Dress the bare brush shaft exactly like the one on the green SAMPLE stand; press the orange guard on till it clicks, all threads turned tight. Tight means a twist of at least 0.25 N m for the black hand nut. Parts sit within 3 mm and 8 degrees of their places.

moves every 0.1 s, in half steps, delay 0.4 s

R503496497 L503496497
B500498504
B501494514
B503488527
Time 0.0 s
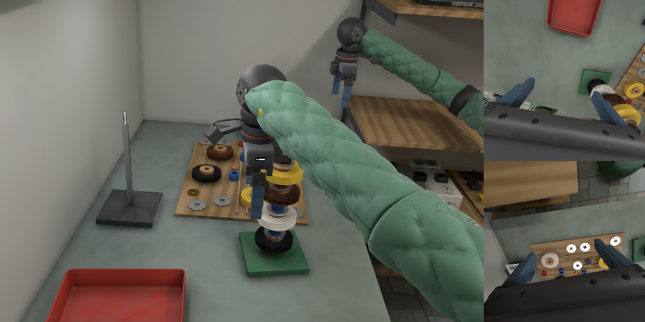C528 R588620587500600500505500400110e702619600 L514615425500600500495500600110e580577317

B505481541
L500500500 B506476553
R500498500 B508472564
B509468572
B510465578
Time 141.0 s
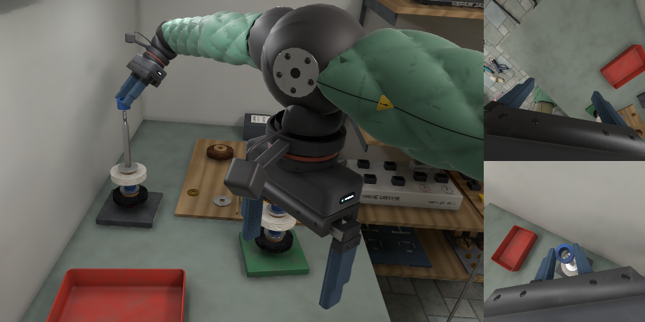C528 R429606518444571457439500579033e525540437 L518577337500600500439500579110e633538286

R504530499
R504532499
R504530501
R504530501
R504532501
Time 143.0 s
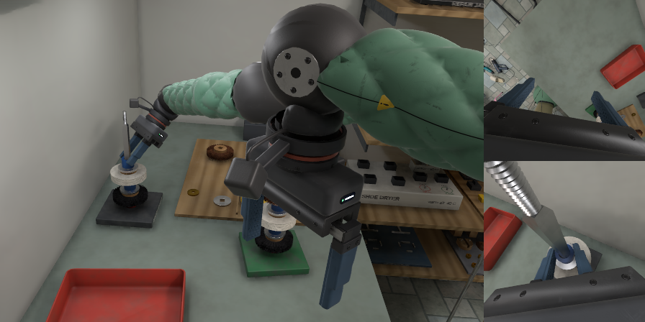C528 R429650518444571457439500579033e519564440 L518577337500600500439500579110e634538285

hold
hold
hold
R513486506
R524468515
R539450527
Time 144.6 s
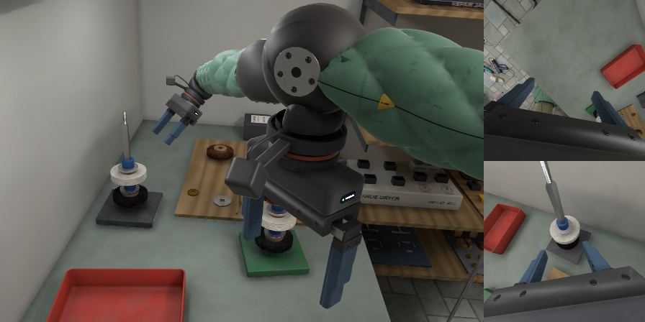C528 R456638535440571462446500584068e520554443 L518577337500600500439500579110e633539286

R604524551499520498500
R607524552499520498500
R607524552500520500500
R602524550500520500500
R605524553500522500500
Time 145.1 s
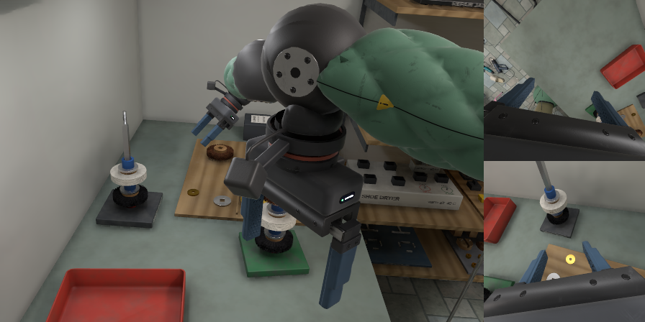C528 R479643547435570471459499591068e518556448 L518577337500600500439500579110e633539286

R607524552500522500500
R606524550500520500500
R604524549499518498500
R604522551499518498500
R605526553500518500500
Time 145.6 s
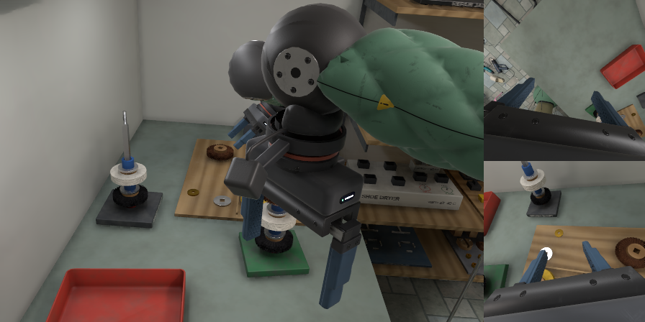C528 R508651562431570485479500598068e516560464 L518577337500600500439500579110e633539286

R599532548500516500500e499534570
R586538542500514500500e501536565
R571544533500512500500
R555548524500508500500
R537548517500506500500
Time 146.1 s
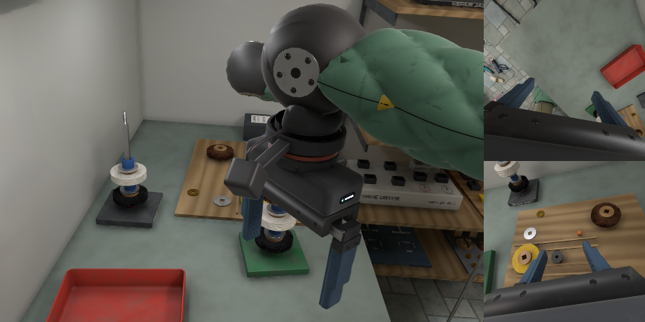C528 R535658575429570496495500600068e515567485 L518577337500600500439500579110e633539286

R520540508
R510530503
R504518501
R504506501
hold
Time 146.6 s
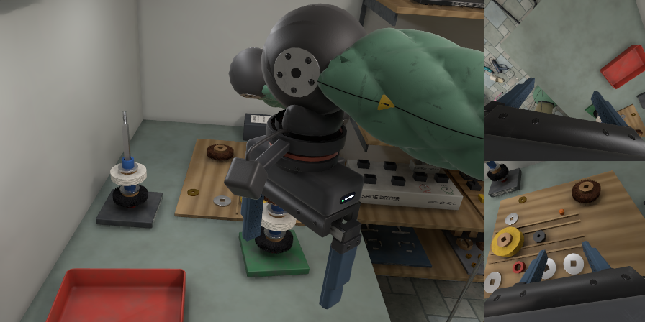C528 R548669582429570502503500600068e516573498 L518577337500600500439500579110e633539286

hold
hold
R508516504
R511534509
R509544508
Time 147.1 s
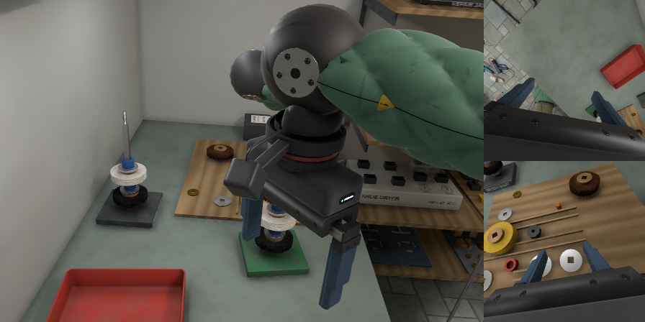C528 R549674583429570502503500600068e516575501 L518577337500600500439500579110e633539286

R505540502
R504532499e499518496
R504526499
R502518499
R502510499
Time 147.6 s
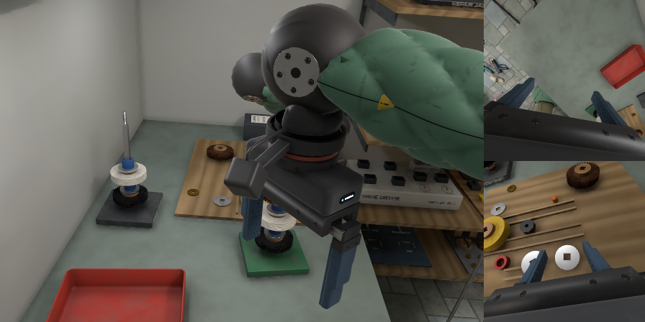C528 R550683584429570502503500600068e517578506 L518577338500600500439500579110e633539286

hold
R504500501
hold
R503498501499502498460
R502496499500502500460
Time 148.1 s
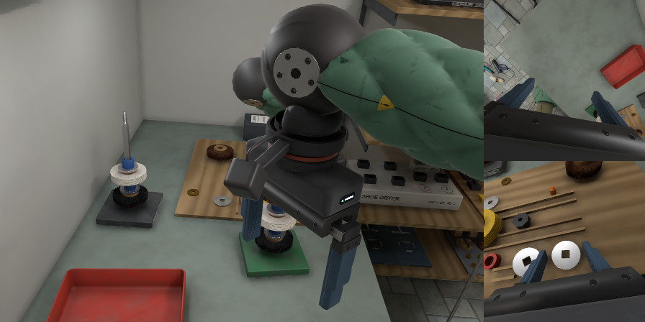C528 R550687584429570502503500600068e518581507 L518577337500600500439500579110e633539286

R502496499500500500460
R504496499500500500460
R502496499500500500490
R502496499500500500490
R503490501500500500490
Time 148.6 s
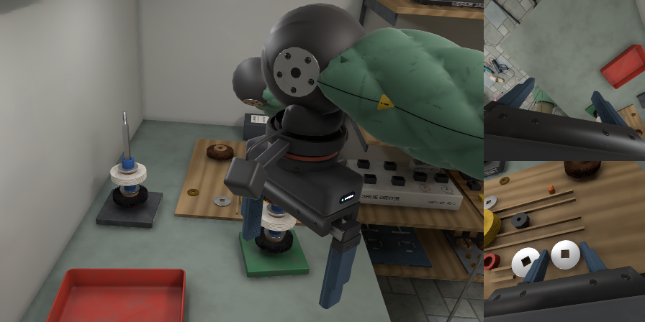C528 R550688584429571503504500600055e518580507 L518577337500600500439500579110e633539286

R504476501
R504460499
R502446499
R502444499
R502448499
